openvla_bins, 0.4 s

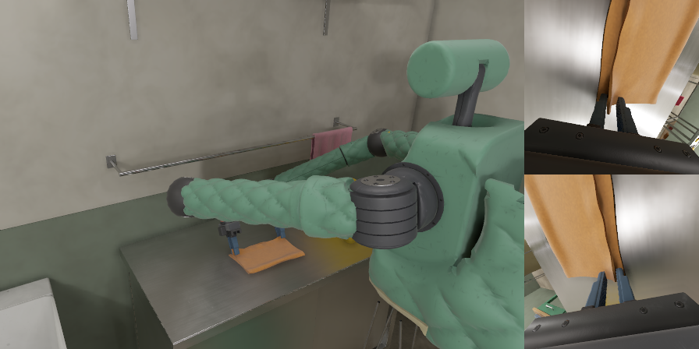R 83 265 1711, 22 98 1, -49 10 86, 18. L -110 313 1593, 22 97 0, 49 -11 -86, 17. Base. Camera 948, 3 -92 -40

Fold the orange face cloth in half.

121 116 136 131 128 130 54 122 117 133 133 127 130 54 128 128 128
